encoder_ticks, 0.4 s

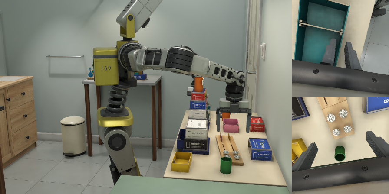R joints 104 69 -121 100 92 -72 -42, 420 -381 139, 0 0 -100, 94 -33 0, 104. L joints 72 51 -97 63 110 -72 -106, 479 334 45, -13 -32 -94, -93 37 0, 20. Torso joints 464. Base. Camera -120 -1643 577, 14 97 -22, 99 -15 -2
3232,2836,672,3181,3096,1232,1572,104,2871,2624,949,2762,3300,1234,837,20,464,0,0,2048

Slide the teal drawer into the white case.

3232,2836,673,3180,3096,1232,1572,104,2860,2618,951,2751,3300,1242,830,20,464,0,0,2048
